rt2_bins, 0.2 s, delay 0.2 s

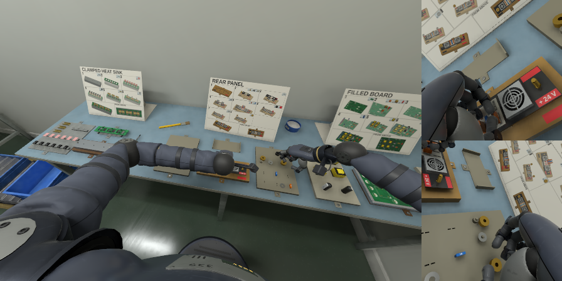R 508 -255 892, 0 1 -100, 70 72 1, 14, tips 18 26 107, 18 67 108, 6 43 74, -10 40 66, -21 39 59. L 471 8 847, 0 0 -100, -100 -1 0, 0, tips 18 -38 106, 19 -57 108, 6 -43 74, -10 -40 66, -21 -39 59. Base. Camera 127 13 1427, 64 13 -76, 19 -98 0

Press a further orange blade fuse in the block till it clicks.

0 128 128 128 128 128 128 218 128 128 128 128 128 128 128 128 128 128 128 128 128 128 128 128 128 123 128 128 128 255 128 128 128 128 128 128 128 128 128 128 128 128 128 128 128 128 128 128
